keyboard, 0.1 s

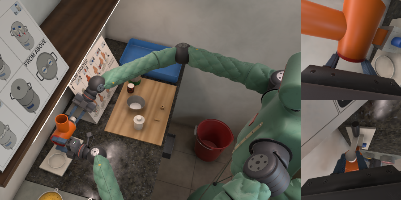R -253 1248 917, -52 64 -56, 86 41 -31, 31. L -306 1250 768, -93 14 34, 13 99 -5, 60. Camera 1389, 8 76 65, 99 -10 0

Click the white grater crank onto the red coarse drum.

R> x14
